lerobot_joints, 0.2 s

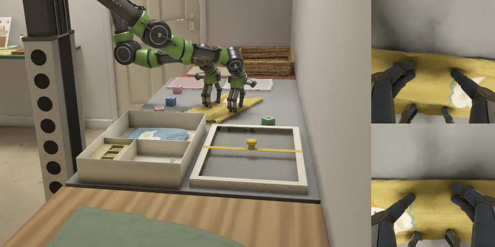R joints -27 42 33 35 -50 125, 636 125 21, -5 2 -100, -40 -92 0, 64, tips 0 -41 145, 12 40 147, -12 40 146. L joints -13 5 91 -37 -82 -105, 531 183 23, 5 -3 -100, 49 87 0, 64, tips 0 41 146, 12 -40 147, -12 -40 147. Torso joints 677. Base. Camera 634 -1688 560, -12 94 -32, 99 11 -3
{"right_j1.pos": -27.1, "right_j2.pos": 42.3, "right_j3.pos": 33.4, "right_j4.pos": 35.3, "right_j5.pos": -49.6, "right_j6.pos": 124.7, "right_grip.pos": 51, "right_thumb_x.pos": 0.0, "right_thumb_y.pos": -41.4, "right_thumb_z.pos": 145.3, "right_index_x.pos": 11.5, "right_index_y.pos": 40.2, "right_index_z.pos": 146.6, "right_middle_x.pos": -11.5, "right_middle_y.pos": 40.1, "right_middle_z.pos": 146.3, "left_j1.pos": -13.0, "left_j2.pos": 4.8, "left_j3.pos": 91.4, "left_j4.pos": -37.5, "left_j5.pos": -81.9, "left_j6.pos": -104.6, "left_grip.pos": 51, "left_thumb_x.pos": 0.0, "left_thumb_y.pos": 41.2, "left_thumb_z.pos": 145.9, "left_index_x.pos": 11.5, "left_index_y.pos": -40.0, "left_index_z.pos": 146.9, "left_middle_x.pos": -11.5, "left_middle_y.pos": -40.0, "left_middle_z.pos": 146.8, "t1.pos": 676.6, "forward.pos": 0.0, "left.pos": 0.0, "turn_left.pos": 0.0}

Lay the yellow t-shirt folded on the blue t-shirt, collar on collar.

{"right_j1.pos": -27.1, "right_j2.pos": 43.4, "right_j3.pos": 30.2, "right_j4.pos": 36.3, "right_j5.pos": -48.0, "right_j6.pos": 123.1, "right_grip.pos": 51, "right_thumb_x.pos": 0.0, "right_thumb_y.pos": -41.7, "right_thumb_z.pos": 145.3, "right_index_x.pos": 11.5, "right_index_y.pos": 40.0, "right_index_z.pos": 146.6, "right_middle_x.pos": -11.5, "right_middle_y.pos": 39.9, "right_middle_z.pos": 146.3, "left_j1.pos": -13.0, "left_j2.pos": 4.8, "left_j3.pos": 90.6, "left_j4.pos": -37.5, "left_j5.pos": -81.3, "left_j6.pos": -104.1, "left_grip.pos": 51, "left_thumb_x.pos": 0.0, "left_thumb_y.pos": 40.9, "left_thumb_z.pos": 145.9, "left_index_x.pos": 11.5, "left_index_y.pos": -40.3, "left_index_z.pos": 146.9, "left_middle_x.pos": -11.5, "left_middle_y.pos": -40.4, "left_middle_z.pos": 146.8, "t1.pos": 676.5, "forward.pos": 0.0, "left.pos": 0.0, "turn_left.pos": 0.0}
